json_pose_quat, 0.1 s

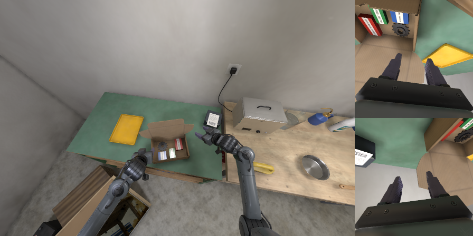R 517 -206 188, 69 37 -63, -49 87 -2, 58. L 447 134 175, 60 -9 -80, 10 99 -4, 57. Base. Camera 227 -11 875, 51 -8 -86, -15 -99 0
{"right": {"position": [0.517, -0.206, 0.188], "rotation": [0.420, -0.231, 0.872, 0.101], "gripper": 0.058}, "left": {"position": [0.447, 0.134, 0.175], "rotation": [0.317, 0.040, 0.947, -0.033], "gripper": 0.057}, "base": [0.000, 0.000, 0.000]}

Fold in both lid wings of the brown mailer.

{"right": {"position": [0.533, -0.199, 0.188], "rotation": [0.396, -0.303, 0.857, 0.133]}, "left": {"position": [0.468, 0.148, 0.179], "rotation": [0.341, 0.113, 0.931, -0.065]}}
